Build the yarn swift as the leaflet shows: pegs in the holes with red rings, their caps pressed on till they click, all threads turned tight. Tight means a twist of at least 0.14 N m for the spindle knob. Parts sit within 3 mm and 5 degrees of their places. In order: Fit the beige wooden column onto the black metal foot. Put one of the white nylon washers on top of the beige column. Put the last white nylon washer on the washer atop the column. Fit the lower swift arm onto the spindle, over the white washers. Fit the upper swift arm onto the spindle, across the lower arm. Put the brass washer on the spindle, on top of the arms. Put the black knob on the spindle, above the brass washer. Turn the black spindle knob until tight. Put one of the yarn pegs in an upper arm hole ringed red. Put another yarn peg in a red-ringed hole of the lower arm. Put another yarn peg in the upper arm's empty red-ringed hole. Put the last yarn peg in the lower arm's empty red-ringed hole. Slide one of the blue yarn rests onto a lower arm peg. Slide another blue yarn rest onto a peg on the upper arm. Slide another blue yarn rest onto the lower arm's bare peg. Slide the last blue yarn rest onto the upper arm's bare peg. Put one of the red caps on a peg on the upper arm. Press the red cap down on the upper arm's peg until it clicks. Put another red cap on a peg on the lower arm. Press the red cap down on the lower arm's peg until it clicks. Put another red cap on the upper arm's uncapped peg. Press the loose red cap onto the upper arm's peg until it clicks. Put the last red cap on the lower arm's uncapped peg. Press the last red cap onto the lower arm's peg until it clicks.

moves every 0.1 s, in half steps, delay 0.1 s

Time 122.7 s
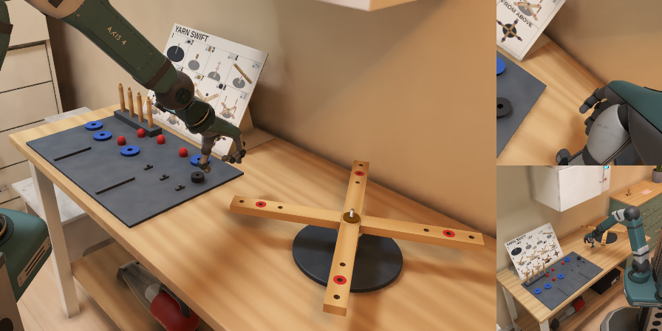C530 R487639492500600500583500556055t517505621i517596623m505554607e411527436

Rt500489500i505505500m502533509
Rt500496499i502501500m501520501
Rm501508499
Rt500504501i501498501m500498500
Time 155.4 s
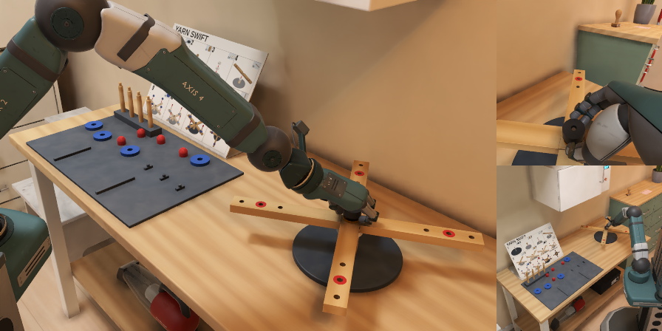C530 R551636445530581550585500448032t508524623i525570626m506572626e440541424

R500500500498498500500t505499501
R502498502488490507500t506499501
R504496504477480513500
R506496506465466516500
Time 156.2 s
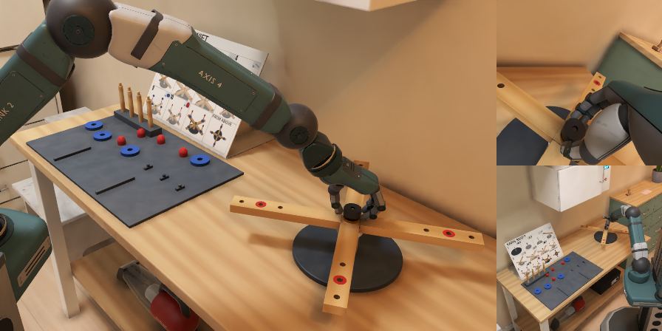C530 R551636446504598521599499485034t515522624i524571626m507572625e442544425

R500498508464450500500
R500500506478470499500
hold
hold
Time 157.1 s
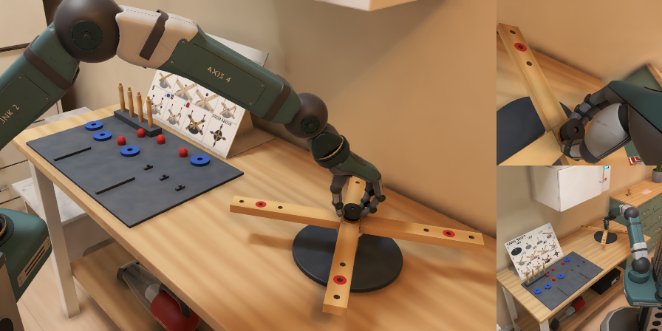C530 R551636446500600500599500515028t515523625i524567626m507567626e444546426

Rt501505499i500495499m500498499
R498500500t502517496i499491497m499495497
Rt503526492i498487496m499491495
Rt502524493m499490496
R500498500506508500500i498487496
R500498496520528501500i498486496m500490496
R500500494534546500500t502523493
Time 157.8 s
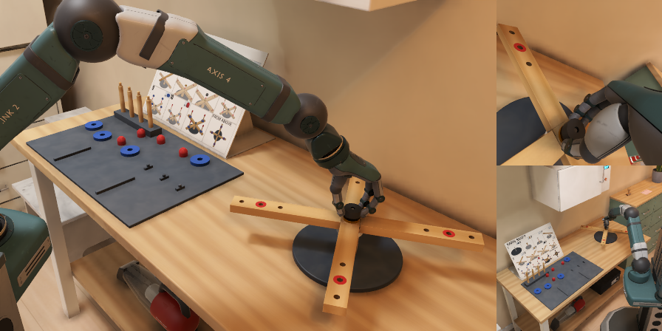C530 R551636446500600502599500512025t515526624i524565626m506566625e444546426

R497500490542556496500t504525492m500488496
R495500490546556492500t507526492
R493502488547554487500t510525492m498486495
R491504488545548484500t513524492i497487495
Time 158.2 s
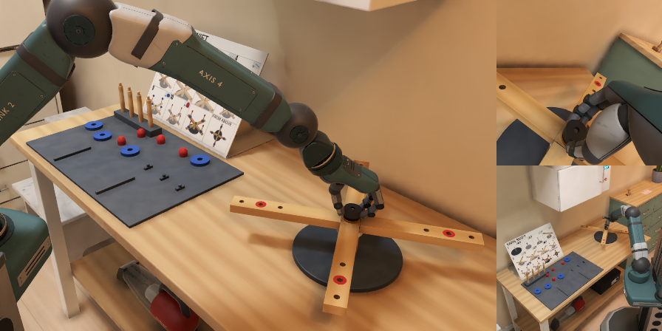C530 R551636446508595529597499475023t507527623i525564626m508568625e442543425

R491506488539538484500t515523493m498484494
R493506488527526487500
R495504488514514493500t517522494i496486495m499481493
Rt518522494i496485495m498481493
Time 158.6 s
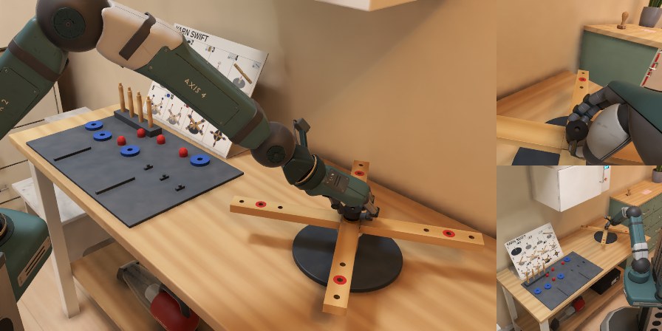C530 R551636447529582549587499450023t506529622i525565626m507570626e440541424

hold
Rt517524492m498484493
Rt510513497i498491497m500491497
Rt500501500i500499500m501500500
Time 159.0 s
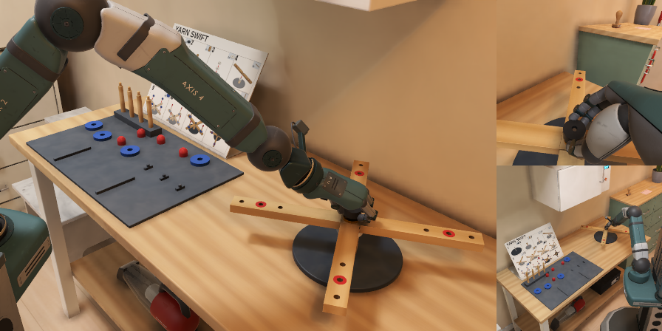C530 R551636446531581550586500448024t509528623i525566626m506568625e440541424

Rt499498500i500502500m501503500
Rt500496500i500504500m500504500
Rt500495500i500504500m500505500
Rm500503500
Rt503498500i499503499m500499500
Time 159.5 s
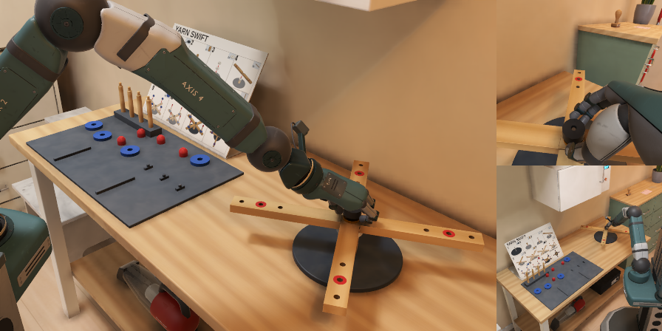C530 R551636445531581550585500448033t508524623i525570626m507573626e440541424

Rt505499501i499501499m500498500
R502500500496496502500t505500501
R502498502486488507500t504500501
R504498504479480511500
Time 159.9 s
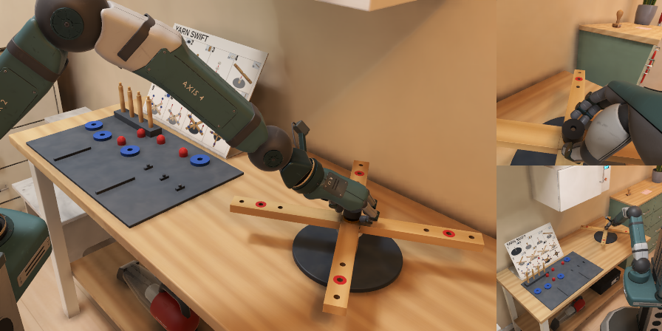C530 R551636445528583549586500450034t513522624i524572625m507572626e440541424

R504496504473474513500
R504496504467466514500t501500500
R504496506463460512500
R504496508460454510500
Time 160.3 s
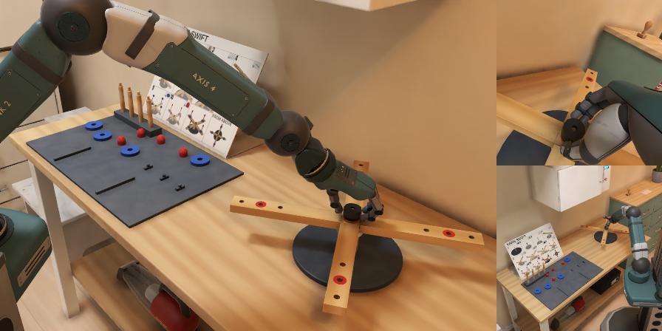C530 R551636445511594533595499470034t515522624i524572625m507571626e441543424

R504498508460450506500
R502498508462448502500
R500498508462450500500
R498498508466452496500
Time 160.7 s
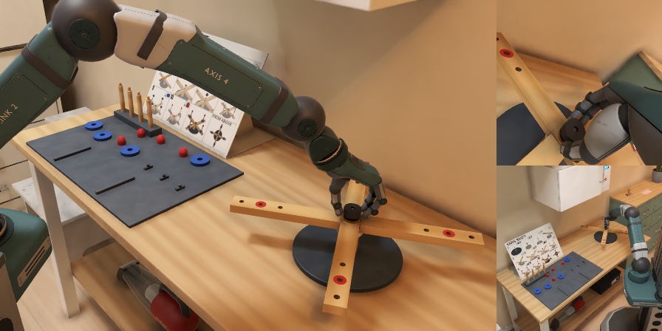C530 R551636446500600505600500507034t515522624i524572625m507571626e444545426

R498500506472458493500
R498500504480470495500
R498500502490486497500
hold
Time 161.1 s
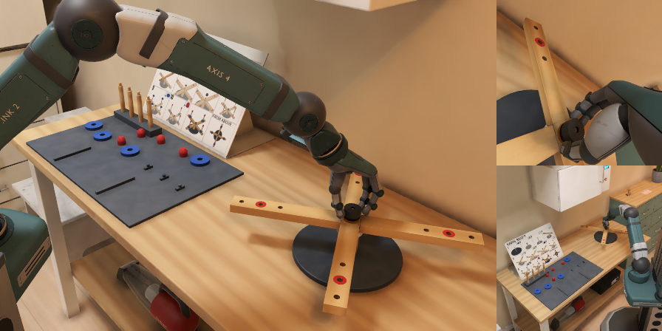C530 R551636446505599487594500534034t515522624i524572625m507571626e444546427

hold
hold
Rt500505500i500495500m500494500
hold
Rt500505500i500495500m500494500
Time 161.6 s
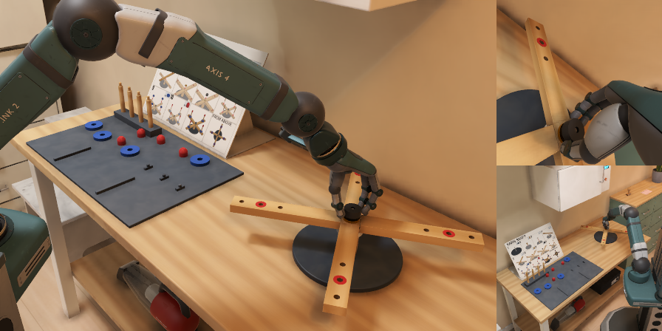C530 R551636446505599487594500534030t515524624i524569625m507569626e444545427

Rt500501500i500499500m500498499
Rt501511498i499495499m499494498
R500500500t502522493i498490497m499489495
Rt503530489i498485496m499485494
hold
R502498500504506502500t504529489i498485495m499485494
R502498498514520505500
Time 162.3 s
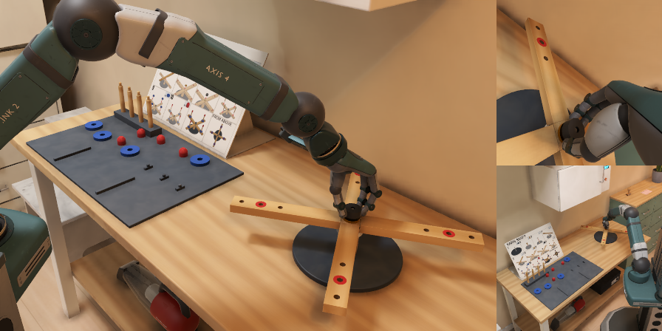C530 R551636446505599487594500533024t514527624i524567625m506566625e444545427

R502498496524534507500
R502498494530544504500
R502498492536550502500
R499500490540554500500t511530489i498487496
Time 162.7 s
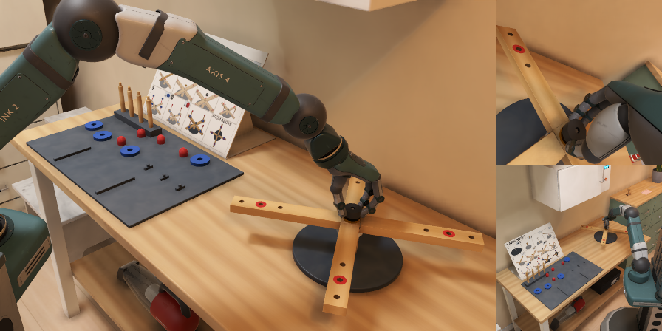C530 R551636446500600505600499507023t508527624i524565625m506566625e444546426

R497500488540552496500
R495502488540550494500t518529489i497489496m500483493
R495504488540546490500
R495504486537540488500t521528490i497488496m499480492
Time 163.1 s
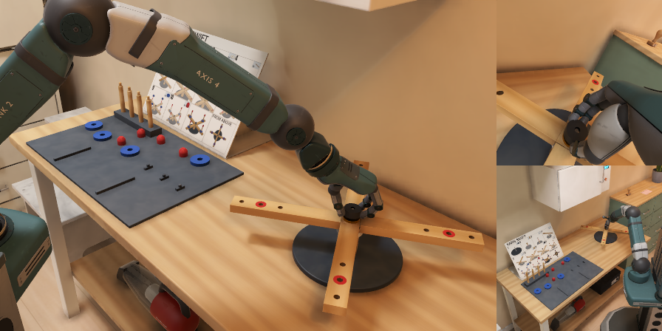C530 R551636447511594533596499471022t506529623i525564625m507569626e442543425

R495504486533534488500
R495506486527528489500
R495504486521520489500t519527490i496488495m497478491
hold
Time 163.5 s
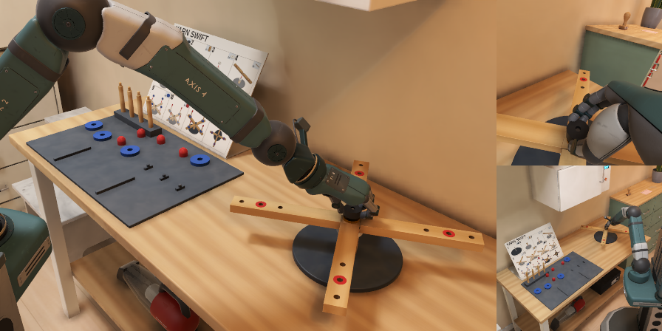C530 R551636447526584547588499452022t507530623i525564625m508571626e440541424

R497504486504506500500t520527490i496487495m497477491
Rt521528490
hold
Rt512516496i498492498m498486496
Rt501501500i500499500m500498500
Rt500498500i500502500m500502500
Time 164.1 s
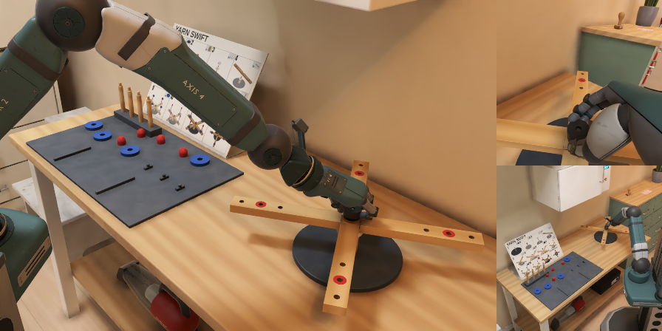C530 R551636447530581550586499449024t507529623i526565626m508572626e440541424

Rt500496500i499504499m500503499
Rt502490500i499509499m500508499
Rt506487501i498512499m499508499
Rt507491501i499509500m499503500
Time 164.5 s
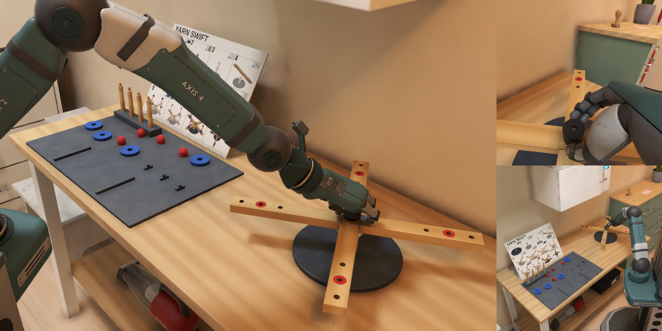C530 R551636445531581550585500448037t508522623i525572625m508577626e440541424

Ri499503500m499499500
Rt503500501
hold
R500488500
R500464500m500499500
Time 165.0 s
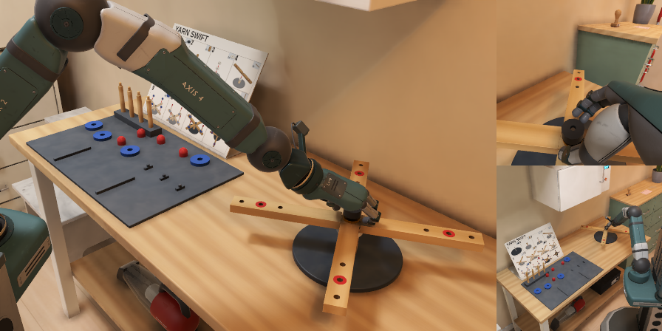C530 R551636445531581550585500448047t514516624i524578625m507578626e440541424

R489452513500498500500
R466454538500492500500
R445468563500488500500
R434482578500484500500
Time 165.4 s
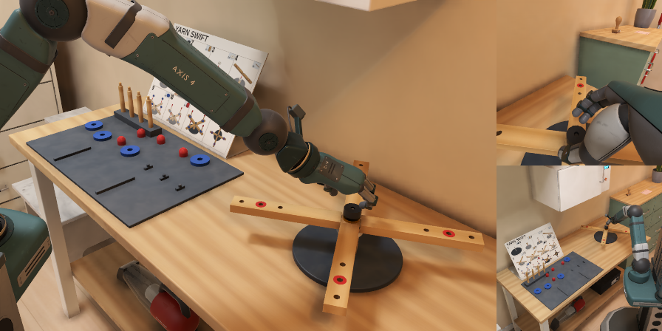C530 R547628449529581551587500450046t515516625i524578625m507577626e434537424

R430492582496480502500
R430498584492476504500
R429498588488472505500
R429498588486470507500
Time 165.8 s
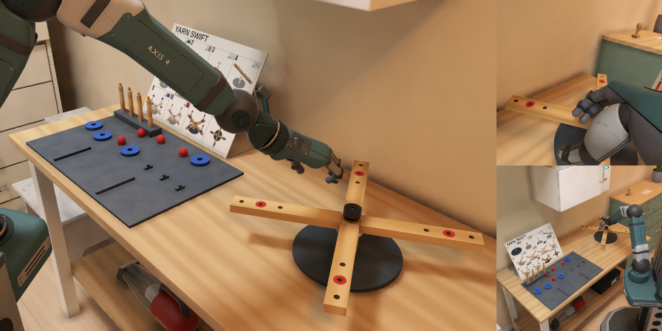C530 R533625465521583552593499463046t515516625i524578625m507577626e425531428

R429498588486468505500
R429498590486466503500
R429498590484466503500
R429498588484466503500
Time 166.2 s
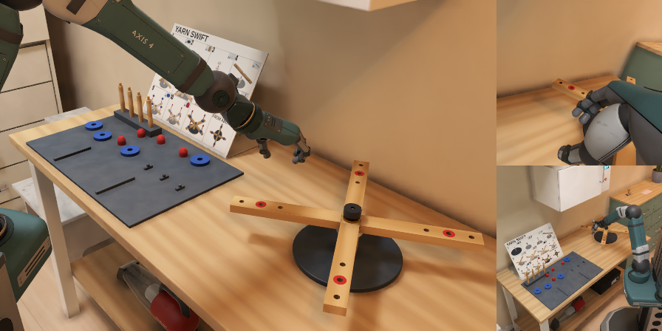C530 R519625481509588547598499482046t515516625i524578625m507577626e418529432

R430498586486466501500
R432498584486466501500
R432498582486466499500
R434498580488466499500
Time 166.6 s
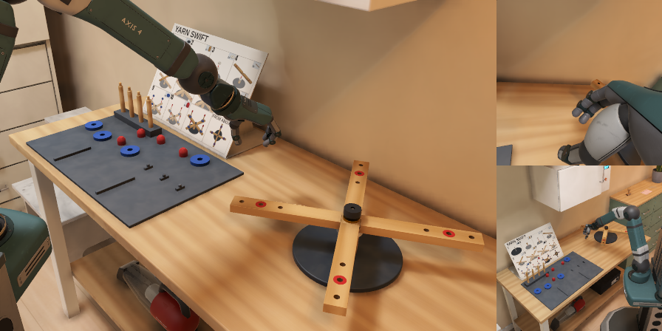C530 R502625500496593536599500511046t515516625i524578625m507577626e414528436

R434498580488466497500
R436500577488466497500
R436498575488466497500
R434498576490466495500
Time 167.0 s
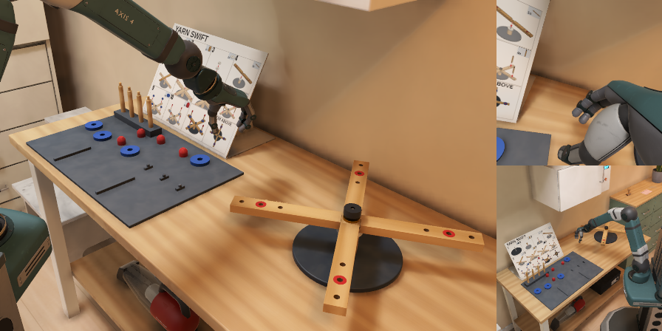C530 R488625515491596525593500536046t515516625i524578625m507577626e411528441

R434500576490466495500
R436500575490466495500
R436498573490466493500
R434498574492466492500
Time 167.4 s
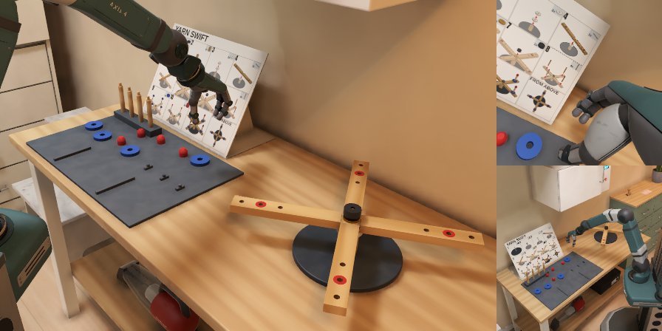C530 R477625529490598515583500556046t515516625i524578625m507577626e409529446

R434498574492466492500
R434500574491466490500
R432500574493466490500
R430498574495466490500
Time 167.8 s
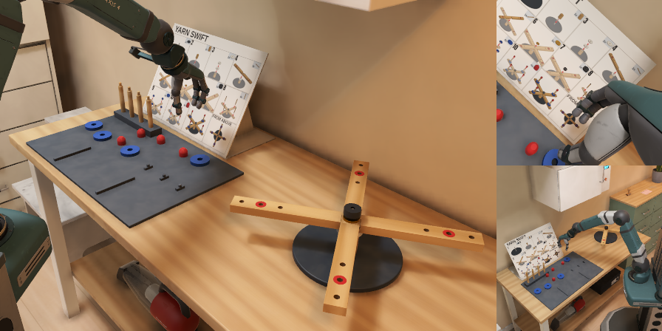C530 R463625544493600505565500576046t515516625i524578625m507577626e407531453

R430500576496468492500
R428500580498472494500
R426500580500478498500
R426500578500482500500
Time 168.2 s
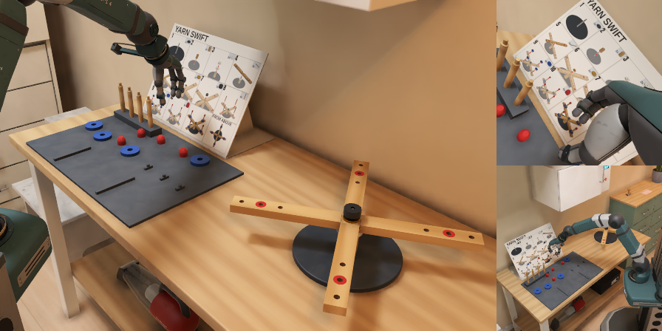C530 R448625562500600500543500590046t515516625i524578625m507577626e404535461

R430504574500484500500
R441514563502488500500
R458516542502492500500
R479508519
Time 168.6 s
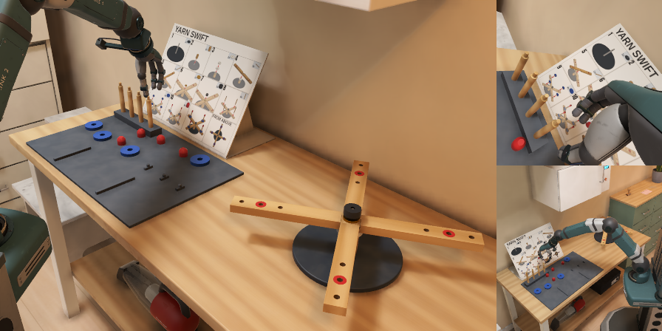C530 R434626577500600499531500595046t515516625i524578625m507577626e402541471

hold
hold
hold
Rt501505500i500490501m500494500
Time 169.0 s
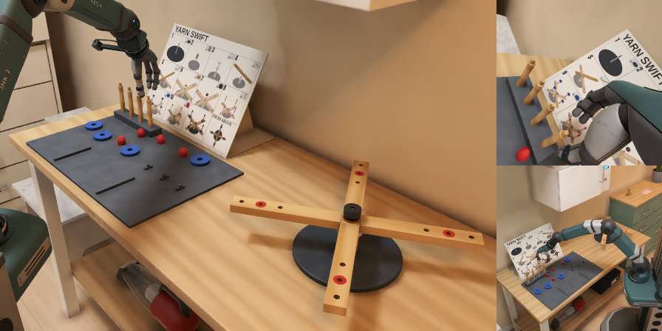C530 R431627580500600500530500595046t515516625i524578625m507577626e401542472

R500500500i500490501
Rt500505500i500494500m500494500
Rt500505499i500497499m500494499
Rt500505500m500496500
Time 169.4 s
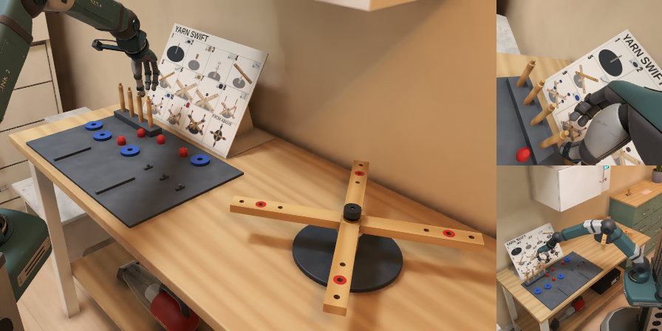C530 R431627580500600500530500595034t515521625i524569626m507571626e401542472

Rt500501500m500499500
Rt500504499i499496499m500498499
Rt500502500i500499500m500499500
Rt500505499i500499500m500497499
Rt501508498i500498499m500496499
R500512502t500499500i500501500m500501500
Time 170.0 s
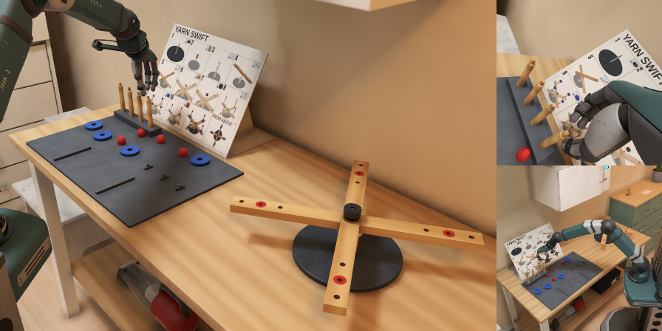C530 R431627580500600500530500595024t515527624i524566625m507567625e401542472

R500532504
R500552504
R500562502
R500562500
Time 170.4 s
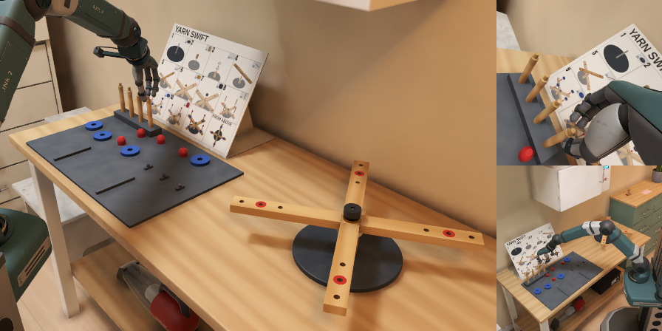C530 R431633580500600500530500595025t515527624i524567625m507567625e402545475

R500556500
R500550500
R500538500
R500524500
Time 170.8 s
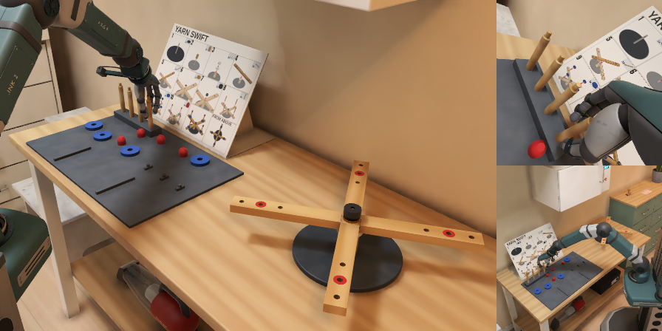C530 R431646580500600500530500595026t515526624i524567625m507567625e403549479

R500510500
hold
hold
hold
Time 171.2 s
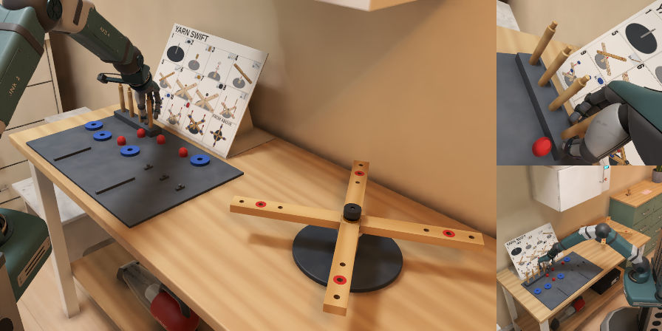C530 R431649580500600500530500595026t515526624i524567625m507567625e403551480

Rt500504500i500496500m500496500
hold
Rm500496500
Rt500503500i500496500m500496500
Rt500503500i500496500m500496500
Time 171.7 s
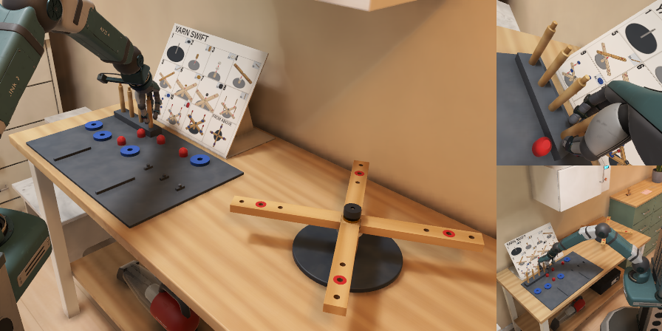C530 R431649580500600500530500595018t515530624i524563625m507563625e403550480

Rt500503500i500496500m500496500
Rt500503500i500496500m500495500
Rt500503500i500496500m500495500
Rt500503500i500496500m500495500
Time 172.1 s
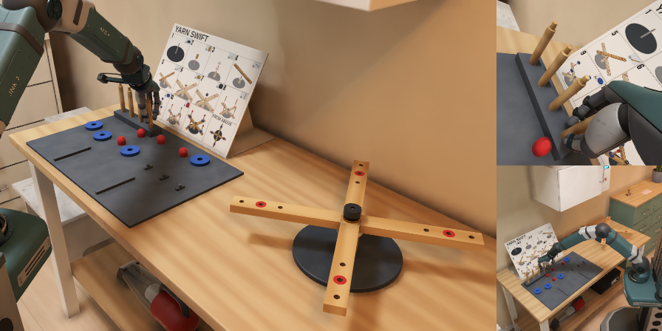C530 R431649580500600500530500595010t516533624i524558625m507558625e403550480

Rt500499500i500495500m499500500
Rt500501500i499500500m500499500
Rt500506498i499499499m500498498
R500492498i499500499m500498499
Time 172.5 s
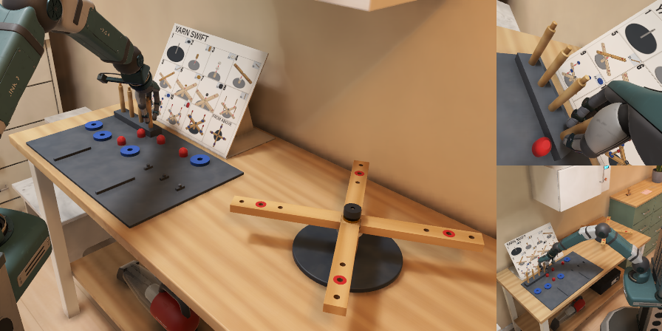C530 R431649580500600500530500595008t515533624i524556626m506556626e403550480

R500472498i500498499m500497499
R507456488500502500500t500504499
R522452465500506500500
R537462440500510500500
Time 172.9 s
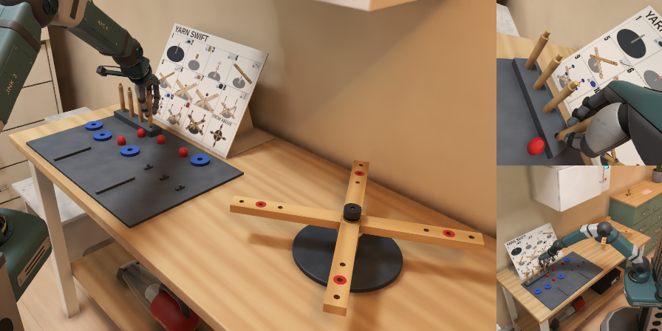C530 R432643578500600500531500595007t516534624i524557625m507556626e403548477

R548472421500514500500
R553482413498514500500t500505499
R557486411498516500500
R559488409498516500500t500506498i499497499m499496498
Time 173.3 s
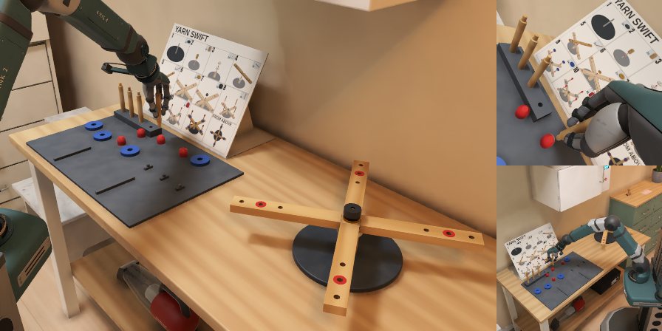C530 R442637561500600501540499592007t516534624i524556625m507556626e404538466

R557488409498518500500
R559488409498518500500
R559488407498518500500
R559488407498520500500
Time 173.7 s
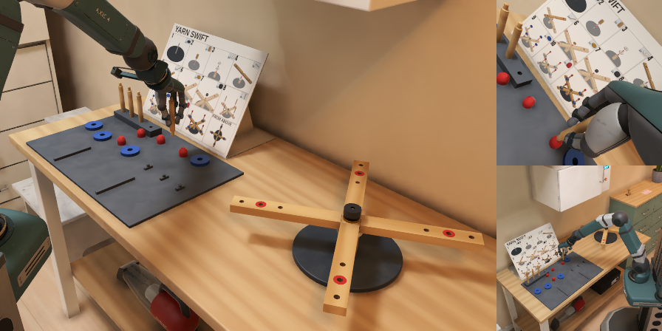C530 R454634542500600500552500586006t516535624i524556625m506556625e405532455

R559488409500520500500
R561488409500520500500
R561488407498520500500
R561488407498522500500
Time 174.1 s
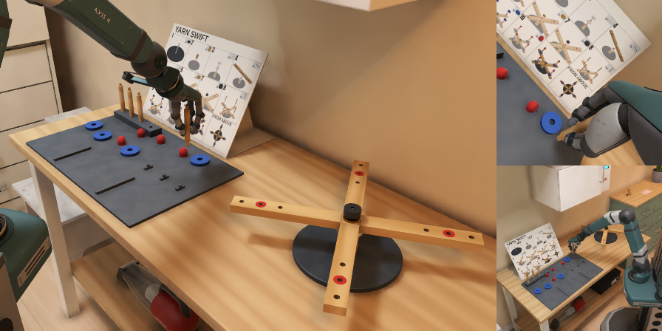C530 R466632523500600501564500577006t515535624i524556625m506556625e405527444

R561488407498522500500
R561488405498522500500
R561488405500524500500
R561488405500524500500
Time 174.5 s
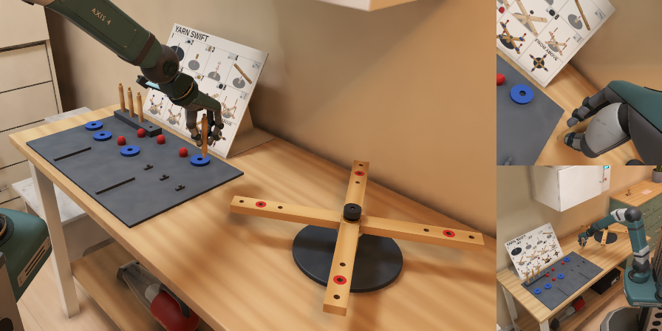C530 R478629503500600500576500565006t516535624i524556625m506556625e405524436

R561488405498524500500
R561490403498524500500
R561490403498524498500
R561490403498524498500
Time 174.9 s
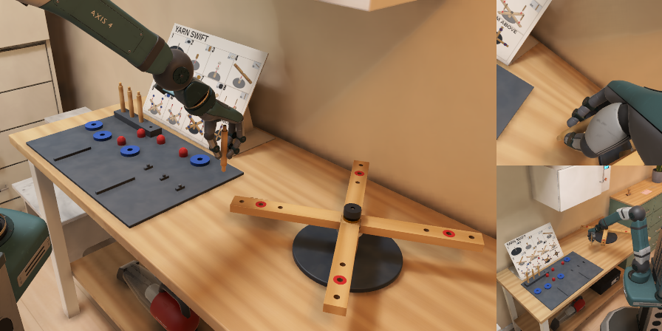C530 R490627484499600500587500550006t516535624i524556625m506556625e404523430

R561492403498524500500
R561494403498524500500
R561496403500524498500
R559496403500524498500
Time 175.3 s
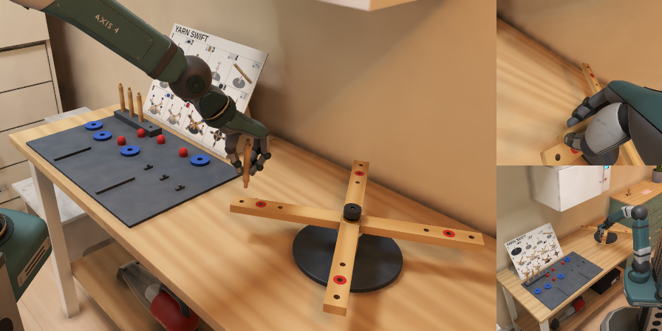C530 R502625464500600500594500533006t516535624i524556625m506556625e407523426

R559498403498522500500
R561498403498522500500
R559500401500522500500
R559502401500522498500
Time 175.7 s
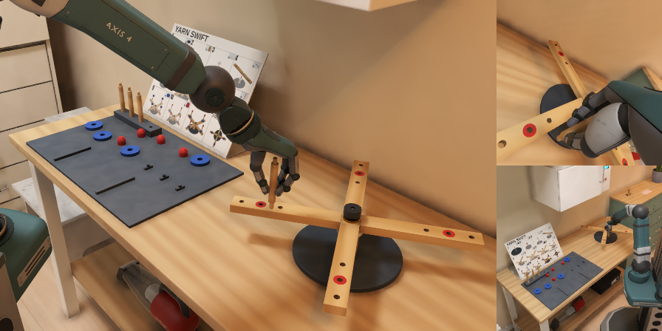C530 R514625445499600500599501517006t516535624i524556625m506556625e412525423

R559500403498520498500t499505499
R559500403498518500500
R557500401498518500500
R557502403500518498500
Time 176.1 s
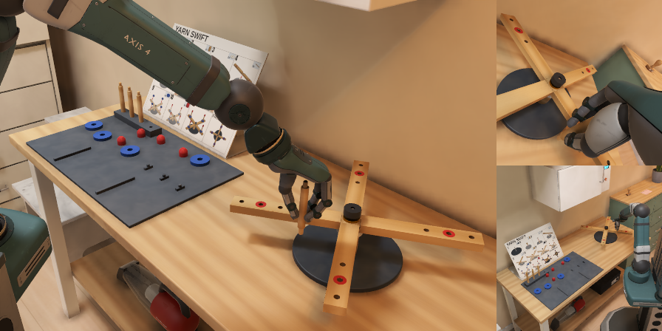C530 R526625425499600500600501502006t515534624i524556625m506556625e420528419

R553502409500518498500
R548506419500514498500
R538514432498510498500
R527516450498508500500
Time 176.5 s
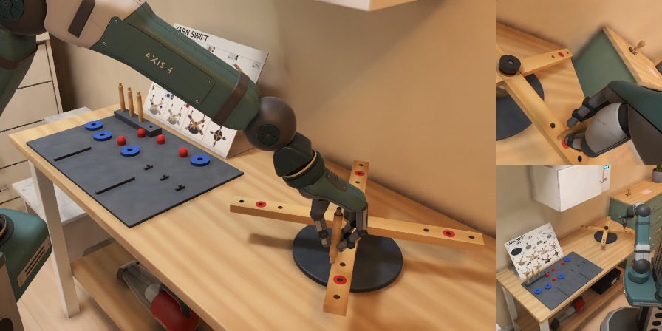C530 R537626407500600500600500490006t515534624i524556625m506556625e429533414

R513508475500504500500
hold
hold
hold
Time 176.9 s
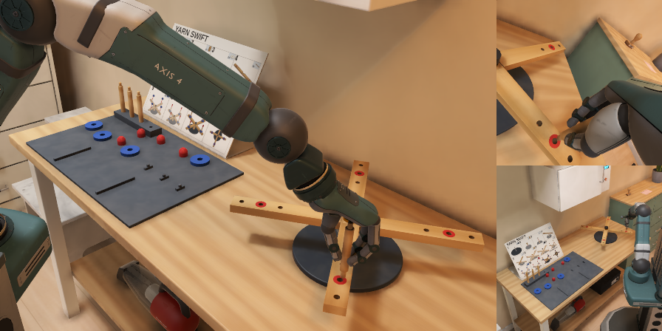C530 R539628402500600500599500488006t515534624i524556625m506556625e432535411

R498502500
R496504502500502500500
R498504502502502500500
R498504500
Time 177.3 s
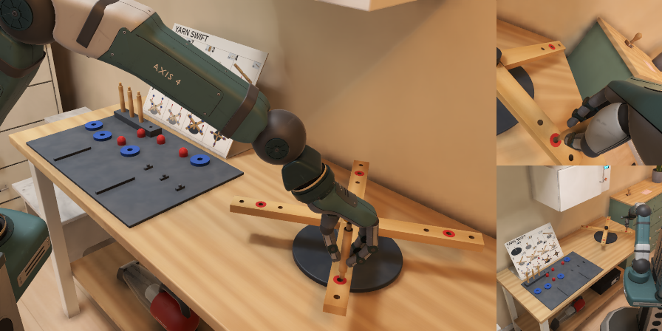C530 R539628402500600500599500488006t515534624i524556625m506556625e432535411

R498510500
R500514500
R500516500
R500516500
